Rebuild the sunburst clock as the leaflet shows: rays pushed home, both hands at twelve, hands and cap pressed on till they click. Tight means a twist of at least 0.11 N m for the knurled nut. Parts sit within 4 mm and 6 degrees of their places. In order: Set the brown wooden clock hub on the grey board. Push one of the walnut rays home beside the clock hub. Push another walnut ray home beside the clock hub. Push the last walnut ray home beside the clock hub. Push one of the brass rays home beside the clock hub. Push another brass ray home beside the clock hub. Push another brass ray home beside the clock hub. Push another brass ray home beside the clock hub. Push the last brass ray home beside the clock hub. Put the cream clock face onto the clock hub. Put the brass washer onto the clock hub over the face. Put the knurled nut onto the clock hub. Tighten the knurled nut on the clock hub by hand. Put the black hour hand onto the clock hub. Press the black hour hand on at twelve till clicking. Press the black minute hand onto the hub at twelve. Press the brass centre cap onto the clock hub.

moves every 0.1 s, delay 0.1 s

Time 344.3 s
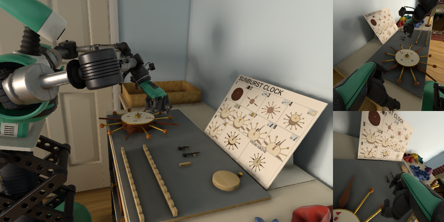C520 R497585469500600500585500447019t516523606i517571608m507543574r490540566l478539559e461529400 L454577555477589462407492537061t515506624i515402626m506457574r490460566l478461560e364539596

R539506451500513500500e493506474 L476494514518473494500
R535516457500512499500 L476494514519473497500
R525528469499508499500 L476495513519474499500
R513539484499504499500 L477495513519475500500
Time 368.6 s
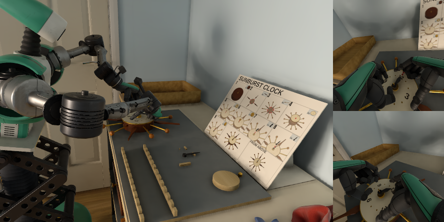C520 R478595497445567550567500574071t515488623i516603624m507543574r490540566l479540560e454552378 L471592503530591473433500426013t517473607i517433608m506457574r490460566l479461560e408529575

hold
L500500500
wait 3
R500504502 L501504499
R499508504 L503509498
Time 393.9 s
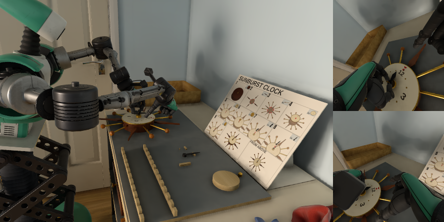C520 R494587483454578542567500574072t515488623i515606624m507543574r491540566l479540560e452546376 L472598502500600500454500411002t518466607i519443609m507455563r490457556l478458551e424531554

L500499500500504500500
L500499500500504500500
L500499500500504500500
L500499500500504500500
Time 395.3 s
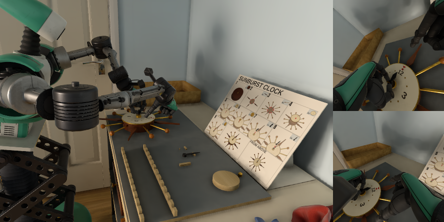C520 R494587483454578542567500574072t515488623i515606624m507543574r491540566l479540560e452546376 L472598502500600500447500415002t518466607i519443609m507455563r490457556l478458551e423530555

L500502500500499500500
L500502500
L500502500
hold
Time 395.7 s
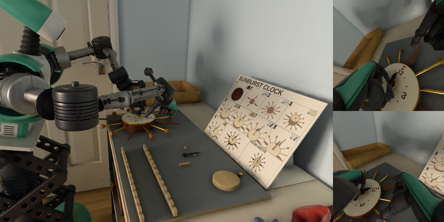C520 R494587483454579542567500574072t515488623i515606624m507543574r491540566l479540560e452546376 L472598502500600500448500415002t517466607i519443609m507455563r490457556l478458551e423530555

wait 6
L500504500
L500506500
L499508500
L499509500
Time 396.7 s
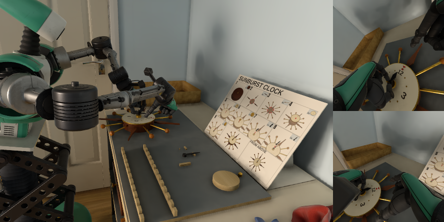C520 R494586483454579542567500574072t515488623i515606624m507543574r491540566l479540560e452546376 L472599502500600500448500414002t517466606i519442608m507455563r490457556l478458551e423531555

L500510500
L500511500
hold
hold
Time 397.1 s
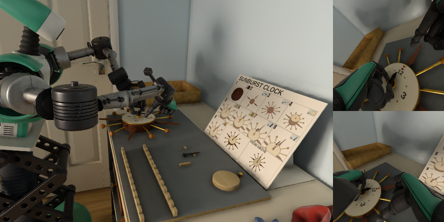C520 R493586483454579542567500574072t515488623i515606624m507543574r491540566l479540560e452546376 L472599502501600500448500414003t517466606i519442608m507455563r490457556l478458551e423531555

Li504520487
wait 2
L499508500
L500505500
L500503500
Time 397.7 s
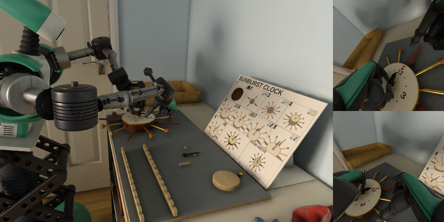C520 R494587483454579542567500574072t515488623i515606624m507543574r491540566l479540560e452546376 L472599502501600500448500414003t517466606i518442608m507455563r490457556l478458551e423531555

L499500500
L499498500
L499497500
L499497500
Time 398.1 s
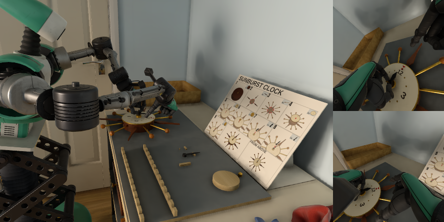C520 R494587483454578542567500574072t515488623i515606624m507543574r491540566l479540560e452546376 L472599502500600500448500415002t517466606i518442609m507455563r490457556l478458551e423531555

L499497500
hold
hold
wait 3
R501498496498503499500t500506501i500495501 Lt502489494i503511493
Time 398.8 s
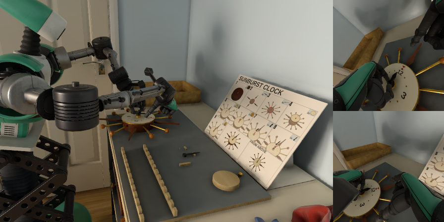C520 R494587483454578542567500574072t515488623i515606624m507543574r491540566l479540560e452546376 L472598502500600500448500415002t517466607i518442609m507455563r490457556l478458551e423531555

R503496491496508498500t500512502i500489502 Lt500500499i500501500
R507495483494515497500t500513501i500489501 Lt499501500i499499500
R509497477492522495500t500511501i499488497 Lt499502500i498498500
R512498472490526494500i499488491 Lt500503500i499497500
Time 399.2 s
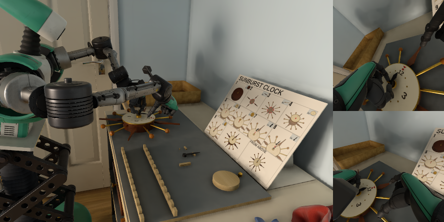C520 R496586478462582543577502564055t515499625i515594625m507543574r491540566l479540560e450543373 L472598502500600500448500414003t517466607i518442609m507455563r490457556l478458551e423531555

R512498471489528494500t500503499i500487484 Lt500505500i499493499m500501503r500501502l500501501
R513499470488529495500t500500497i501489485 Lt500507500i498492499m500501506r500502504l501502505
R513499470488529495500t500504494i502490491 Lt500504500i499494499r500501503l500501503
R514498471488529495500t500509487i502490497e498491499 Lm499500506r500501506l501502504
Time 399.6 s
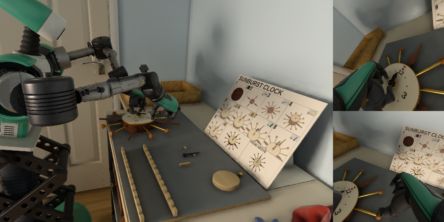C520 R502586466485590540596503529041t515504624i516577609m507543574r491540566l479540560e443539366 L472598502500600500448500415012t517472607i517435608m507456567r490459559l478460554e423531555

R514498471488529496500t501511483i501495499e501490504 L500498500m499500505l501502503
R515498472487529500500t501510487i501495500e507489510 L500491500t501500500m500501505r500501505
R515499471487529503500t501509493i500496500e511488515 L500482500r500500502l500500502e497488499
R515500471487529504500t501509497e513487519 L500473500m500500502r500500502e493476499
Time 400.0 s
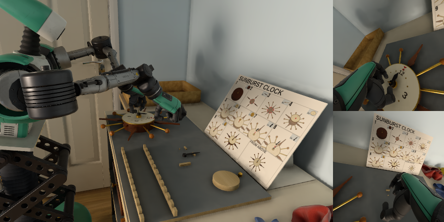C520 R509585453502597526598503483023t516518607i517569608m507543574r491540566l479540560e444535368 L472595502500600500448500414013t517473607i517433608m506457573r490460565l479462558e422529555

R515500471486529504500t500505499i500498499 L499467502l500500501e490473499
R514501473486529504500t500508497i501491496m500500498r499500498l500500498 L494464510500503500500l500500501e484476510
R513504475487528504500t500500501i500499500m499500500r499500500l500499500 L487466521500507500500
R512512479489523504500t501502500i500501501 L479475538500512500500
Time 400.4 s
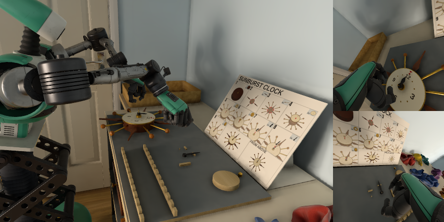C520 R515586440503600508584502445011t517526605i518562605m506543573r490540565l478539559e450530376 L470581506500600500444500417013t517473607i517433608m506456574r490460566l478461559e416519559

R509524483492517503500t501502500i500500501m500500501r500501500 L472488551500516501500
R505534490495510502500t500502500i499502501r500501500 L469494557500518501500
R502538495 L467496557500518500500e430516555
R500532499 L467496556500518500500e423526549
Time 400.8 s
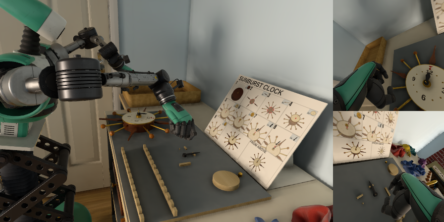C520 R517596435500600500573500432011t517528606i518565607m506543574r490541566l478539560e453532381 L460577525500600500428500430013t518473607i517433608m506456574r490460566l478461559e400521577

R499522500i500501500 L467496556500518501500e419534539
R499510500 L467495557500518501500e414537527
L467496557500518501500
L469497553500517501500
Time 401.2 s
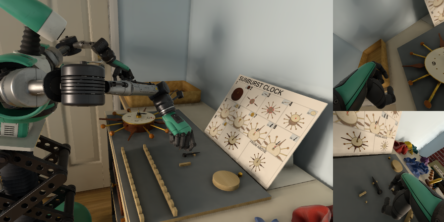C520 R517604435500600500573500432012t517527606i517567608m506543574r490541566l478539560e455536382 L446575551500600499411500454013t518473607i517433608m506456574r490460566l478461559e359537596

R500500500 L473497547500515500500
L481497535501511500500
L488498522501507500500
L494499510
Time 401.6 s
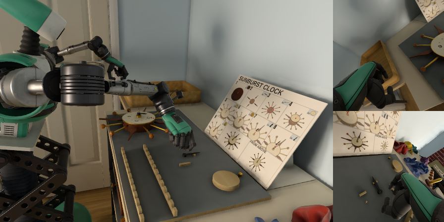C520 R517604435500600500573500432012t517527606i517567608m506543574r490541566l478539560e455536382 L438574566501600500405501469013t518473607i517433608m506456574r490460566l478461559e339549594

L498500504500501501500
hold
hold
hold
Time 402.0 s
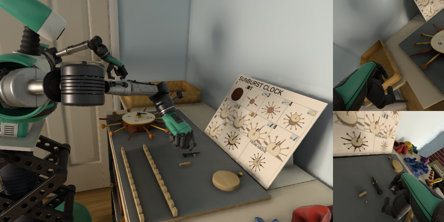C520 R517604435500600500573500432012t517527606i517567608m506543574r490541566l478539560e455536382 L437574567500600500405500470013t518473607i517433608m506456574r490460566l478461559e339549594

R505505502500499500500
R509510503
R510513503500499500500
R507513503e504502507
R503512501500499499500e503502505
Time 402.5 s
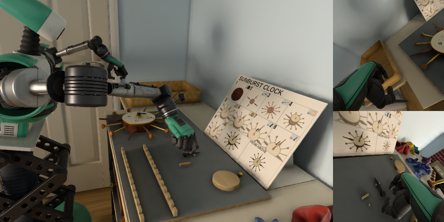C520 R520608436500600500574500433012t517527606i517567608m506543574r490541566l478539560e456537384 L437574567500600500405500470013t518473607i517433608m506456574r490460566l478461559e339549594

R501510500e502503503
R500506500e501501502
R500502500500500500500e500501500
hold
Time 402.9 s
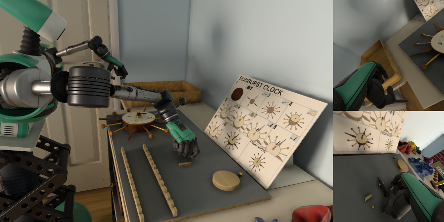C520 R521612437500600500575500433012t517527606i517567608m506543574r490541566l478539560e457538385 L437574567500600500405500470013t518473607i517433608m506456574r490460566l478461559e339549594

hold
Rt500503500i500497500
Rt500505500i500495500
hold
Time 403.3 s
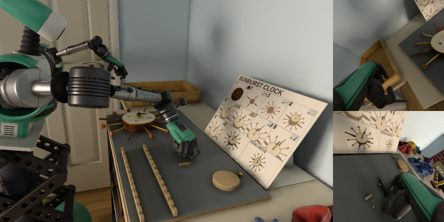C520 R521612436500600500575500433011t517528606i517565608m506543574r490541566l478539560e457538385 L437574567500600500405500470013t518473607i517433608m506456574r490460566l478461559e339549594

Ri501495500
Ri501495500
Rt501499500i501495500
Rt500496500i500495500
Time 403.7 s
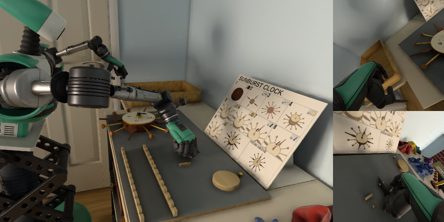C520 R521612437500600500575500434004t517532606i519559608m506543574r490541566l478539560e457538385 L437574567500600500405500470013t518473607i517433608m506456574r490460566l478461559e339549594

Ri500495500
Ri500495500
Rt500502500i500499499
Rt501505499i501497498m500500499r500500499l501501499
Ri501497497m500500497r500500497l501500497
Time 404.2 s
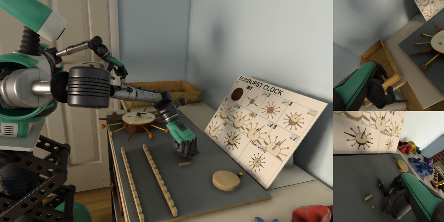C520 R521612436500600500575500433005t517529606i519555609m506543574r490541566l478539560e457538385 L437574567500600500405500470013t518473607i517433608m506456574r490460566l478461559e339549594

Rt501505498i501496498
Ri501495497m500500497r500500497l500500497
R500500500t500504498i501494497m500500497r500500497l501500497
R500497500t500504497i501493496m500500497
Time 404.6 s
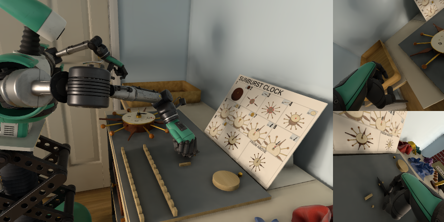C520 R521612437500600500575500434002t518533607i519557608m507543571r490541563l479539556e457538385 L437574567500600500405500470013t518473607i517433608m506456574r490460566l478461559e339549594

R500492500t500505497i501492496m500500497r500500497l501501498
R500487500m500500497r500501497l500501498
R500485500
R500484500m500500497r500501497l500501498
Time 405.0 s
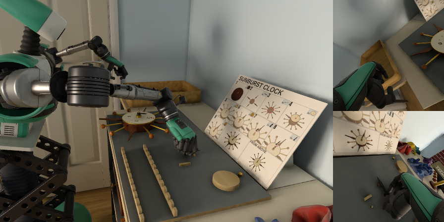C520 R521609437500600500575500433002t518533607i518557609m507543567r490541560l479540554e457537385 L438574567500600500405500470013t518473607i517433608m506456574r490460566l478461559e339549594

R500485500
R500490499
Rm500501498r500501499l500501499
R500499500
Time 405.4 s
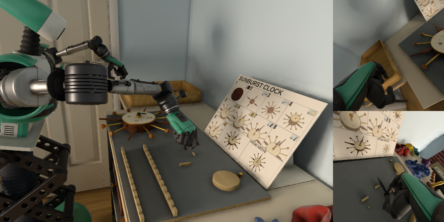C520 R521604437500600500575500433002t517533607i518556609m507543564r490541557l479541552e456536384 L437574567500600500405500470013t518473607i517433608m506456574r490460566l478461559e339549594

hold
hold
hold
R500490500
R500479500e498490500
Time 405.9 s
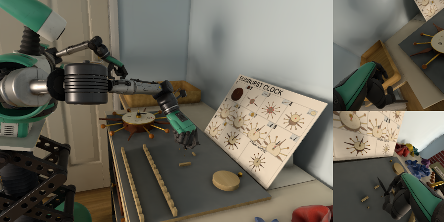C520 R521603437500600500575500434003t517533607i518556609m507544563r490542557l478542551e456535384 L437574567500600500405500470013t518473607i517433608m506456574r490460566l478461559e339549594

R498464503e496484499
R493457508500501500500e496482502
R482464524500504500500
R470478539500508500500
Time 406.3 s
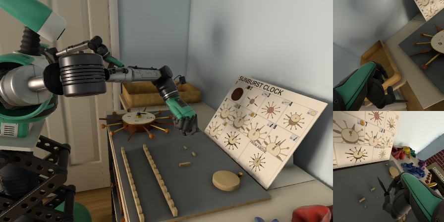C520 R520589439501600500574500433003t517533607i518556609m507544563r490542557l478542551e455530384 L437574567500600500405500470013t518473607i517433608m506456574r490460566l478461559e339549594

R462492550500510501500 L500500500
R460497553500510501500e512493542
R459500553500510500500e509489547
R459500553500510500500e502477554
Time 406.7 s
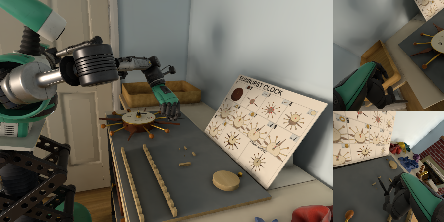C520 R505585459500600500565500424003t518533607i518556609m507544563r490542557l478542551e459527396 L438574567500600500405500470013t518473607i517433608m506456574r490460566l478461559e339549594

R459500552500510500500e497475558
R460499552500510500500e492477559
R459500552500510501500e488482560
R460500552500510501500e485488558
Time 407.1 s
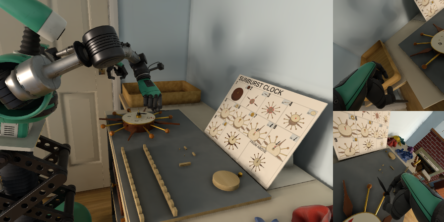C520 R487586483501600500551499414003t518533607i518556609m507544563r490542557l478542551e458516425 L437574567500600500405500470013t518473607i517433608m506456574r490460566l478461559e339549594

R463499548501509500500e486496552
R467501542501508500500
R477503529501505500500
R487506517500503501500
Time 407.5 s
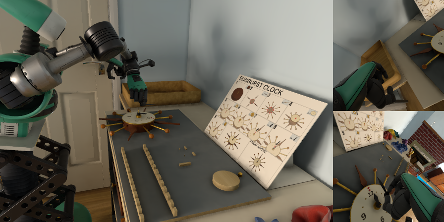C520 R474586500501600500542499409003t518533607i518556609m507544563r490542557l478542551e453516443 L437574567500600500405500470013t518473607i517433608m506456574r490460566l478461559e339549594

R495504507
hold
hold
R500500499
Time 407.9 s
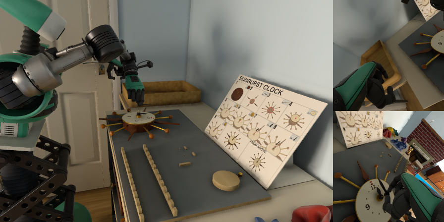C520 R473587502500600500540500409003t518533607i518556609m507544563r490542557l478542551e453518445 L438574567500600500405500470013t518473607i517433608m506456574r490460566l478461559e339549594

hold
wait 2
R499504498500501500500
R498509497499502500500
R499511497
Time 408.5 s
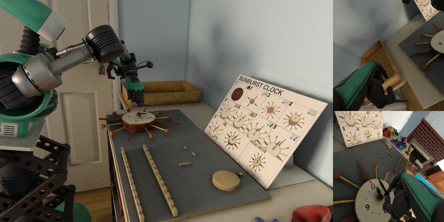C520 R472589501500600499539499408003t518533607i518556609m507544563r490542557l478542551e453518445 L437574567500600500405500470013t518473607i517433608m506456574r490460566l478461559e339549594

R499509498
R499505499
hold
hold
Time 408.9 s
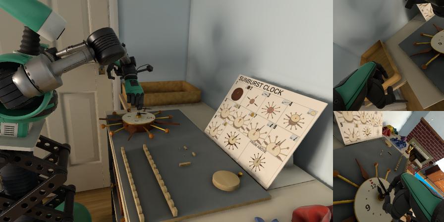C520 R472591501500600499539499408003t518533607i518556609m507544563r490542557l478542551e454519445 L437574567500600500405500470013t518473607i517433608m506456574r490460566l478461559e339549594

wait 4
R500501500500501500500
R501503500499501500500
R501505500
R500506500
R500506500
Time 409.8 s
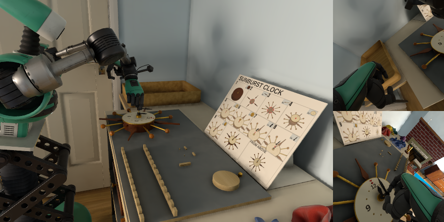C520 R472592501500600498538498408003t517533607i518557609m507544563r490542557l478542551e454520446 L437574567500600500405500470013t518473607i517433608m506456574r490460566l478461559e339549594

hold
hold
hold
hold
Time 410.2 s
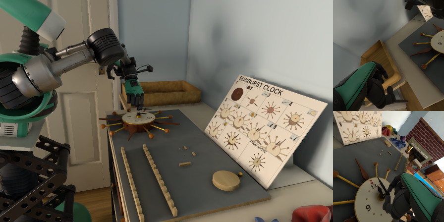C520 R472592501500600498538498408003t517533606i518557609m507544563r490542557l478542551e454520446 L437574567500600500405500470013t518473607i517433608m506456574r490460566l478461559e339549594

hold
hold
R502504501
R503503502
R501502502
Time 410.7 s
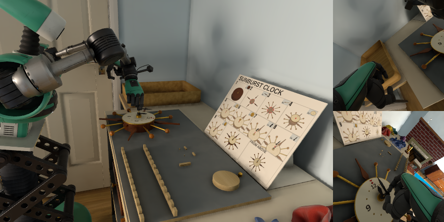C520 R472592501500600498538498408003t517533606i518557609m507544563r490542557l478542551e454520446 L437574567500600500405500470013t518473607i517433608m506456574r490460566l478461559e339549594

R499503502
R496503501
R495503501
R498503501
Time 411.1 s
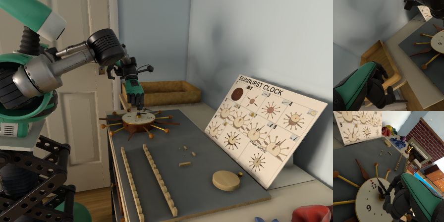C520 R472592501500600498538498407003t517533606i518557609m507544563r490542557l478542551e454520446 L437574567500600500405500470013t518473607i517433608m506456574r490460566l478461559e339549594

R501502500
R504500500
R504499499
R501500499
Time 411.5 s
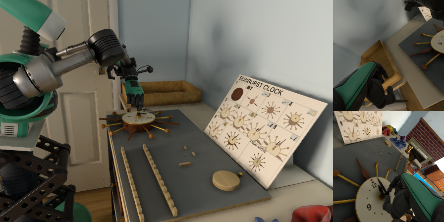C520 R472592501500600498538498408003t518533607i518557609m507544563r490542557l478542551e454521446 L437574567500600500405500470013t518473607i517433608m506456574r490460566l478461559e339549594

R499500499
R497500500
R496500500
R498500500t499504497m500501500r499501499
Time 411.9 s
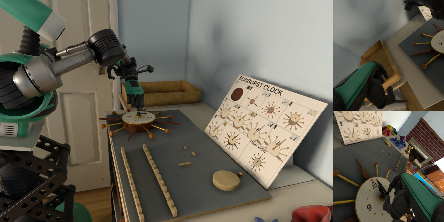C520 R472592501500600498538498408002t518533607i518556609m507544563r490542557l478542551e454521446 L437574567500600500405500470013t518473607i517433608m506456574r490460566l478461559e339549594

R501500500
hold
hold
hold
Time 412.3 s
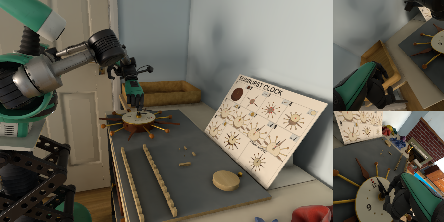C520 R472593501500600498538498408003t517533607i518556609m507545563r490543556l478542551e454521446 L437574567500600500405500470013t518473607i517433608m506456574r490460566l478461559e339549594

R500502500t500510494i503488492m500499501r500500501l500500501
R500505500t501516489i504482487
R500507500t502519487i505480485
R500506500t502521486i505478484r500500499
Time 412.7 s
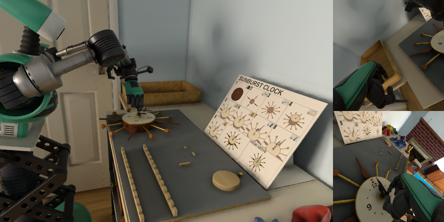C520 R472593501500600498538498408002t517533607i518556609m507545563r490543557l478542552e454521447 L437574567500600500405500470013t518473607i517433608m506456574r490460566l478461559e339549594

R500504500m500501499l500500499
hold
Ri505478484
hold
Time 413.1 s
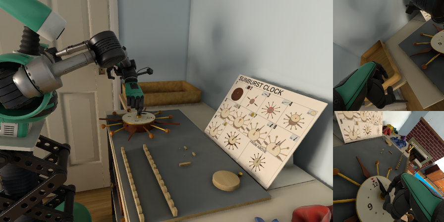C520 R472595501500600498538498408003t517533607i518557609m507545563r490543556l478542551e454522447 L437574567500600500405500470013t518473607i517433608m506456574r490460566l478461559e339549594

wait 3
R501503500e503506499
R501505500e504508500
R501507500e503508500
R500509500e502506500
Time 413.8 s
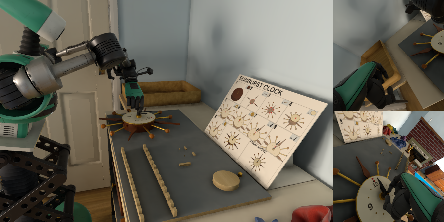C520 R472595501500600498538498408003t517533607i518557609m507545563r490543556l478542551e455523446 L437574567500600500405500470013t518473607i517433608m506456574r490460566l478461559e339549594

R500510500
R501511500
hold
R501511500
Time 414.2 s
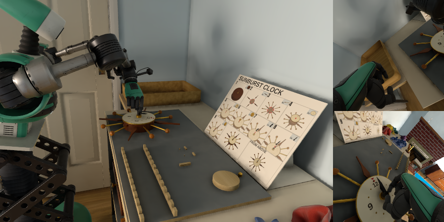C520 R472595501501600498538498408003t517534607i518557609m507545563r490543556l478542551e455524446 L437574567500600500405500470013t518473607i517433608m506456574r490460566l478461559e339549594

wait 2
R501508500
R501506500
R501503500
R501501500
R501498500
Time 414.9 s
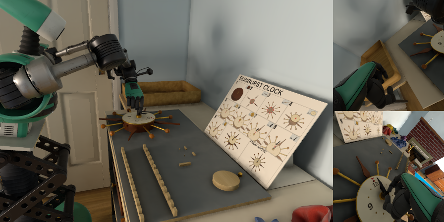C520 R472595501500600498538498408003t517534607i518557609m507545563r490543556l478542551e455524446 L437574567500600500405500470013t518473607i517433608m506456574r490460566l478461559e339549594

R501497500
R501497500
hold
R500497500
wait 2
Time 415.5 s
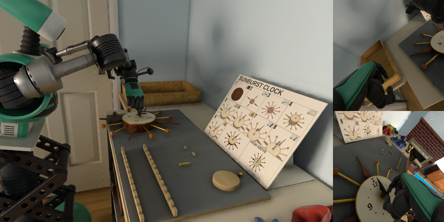C520 R472595501500600498538498408002t517533608i518556610m507545563r490543556l478542551e455524446 L438574567500600500405500470013t518473607i517433608m506456574r490460566l478461559e339549594

Rt501512493i502488492
Rt500500499i500499500
Rt499499500i498501500
Rt499498500i495502500
